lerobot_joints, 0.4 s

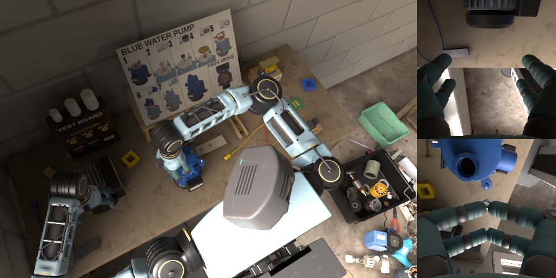R joints 101 -1 -85 94 102 -94 -98, 335 101 1047, 0 -1 -100, -97 -25 0, 0, tips 19 -7 109, 19 9 109, -19 6 108, -19 -5 107. L joints 128 95 -115 128 96 -102 124, 341 370 1023, 0 0 -100, -1 -100 0, 86, tips 19 51 131, 19 -51 131, -19 -51 131, -19 51 132. Torso joints 697. Base. Camera -33 219 2009, 38 -25 -89, -48 -87 4
{"right_j1.pos": 101.5, "right_j2.pos": -0.7, "right_j3.pos": -85.0, "right_j4.pos": 94.5, "right_j5.pos": 101.8, "right_j6.pos": -94.1, "right_j7.pos": -98.2, "right_grip.pos": 0, "right_thumb_x.pos": 18.6, "right_thumb_y.pos": -7.3, "right_thumb_z.pos": 108.7, "right_index_x.pos": 18.6, "right_index_y.pos": 9.2, "right_index_z.pos": 109.0, "right_middle_x.pos": -18.6, "right_middle_y.pos": 6.0, "right_middle_z.pos": 108.1, "right_ring_x.pos": -18.6, "right_ring_y.pos": -5.4, "right_ring_z.pos": 107.3, "left_j1.pos": 128.0, "left_j2.pos": 95.2, "left_j3.pos": -114.6, "left_j4.pos": 128.3, "left_j5.pos": 95.6, "left_j6.pos": -102.3, "left_j7.pos": 123.9, "left_grip.pos": 77, "left_thumb_x.pos": 18.6, "left_thumb_y.pos": 51.3, "left_thumb_z.pos": 131.1, "left_index_x.pos": 18.6, "left_index_y.pos": -50.8, "left_index_z.pos": 131.4, "left_middle_x.pos": -18.6, "left_middle_y.pos": -51.1, "left_middle_z.pos": 130.8, "left_ring_x.pos": -18.6, "left_ring_y.pos": 50.6, "left_ring_z.pos": 131.5, "t1.pos": 696.8, "forward.pos": 0.0, "left.pos": 0.0, "turn_left.pos": 0.0}

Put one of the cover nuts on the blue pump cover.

{"right_j1.pos": 95.9, "right_j2.pos": -1.0, "right_j3.pos": -88.7, "right_j4.pos": 97.4, "right_j5.pos": 96.1, "right_j6.pos": -90.6, "right_j7.pos": -116.4, "right_grip.pos": 0, "right_thumb_x.pos": 18.6, "right_thumb_y.pos": -3.3, "right_thumb_z.pos": 105.8, "right_index_x.pos": 18.6, "right_index_y.pos": 2.2, "right_index_z.pos": 104.0, "right_middle_x.pos": -18.6, "right_middle_y.pos": 0.4, "right_middle_z.pos": 104.2, "right_ring_x.pos": -18.6, "right_ring_y.pos": -0.7, "right_ring_z.pos": 104.4, "left_j1.pos": 128.0, "left_j2.pos": 95.3, "left_j3.pos": -114.6, "left_j4.pos": 128.3, "left_j5.pos": 95.6, "left_j6.pos": -102.3, "left_j7.pos": 123.9, "left_grip.pos": 78, "left_thumb_x.pos": 19.3, "left_thumb_y.pos": 50.7, "left_thumb_z.pos": 130.9, "left_index_x.pos": 18.6, "left_index_y.pos": -51.0, "left_index_z.pos": 131.4, "left_middle_x.pos": -18.6, "left_middle_y.pos": -52.1, "left_middle_z.pos": 130.6, "left_ring_x.pos": -18.6, "left_ring_y.pos": 51.7, "left_ring_z.pos": 131.3, "t1.pos": 696.8, "forward.pos": 0.0, "left.pos": 0.0, "turn_left.pos": 0.0}
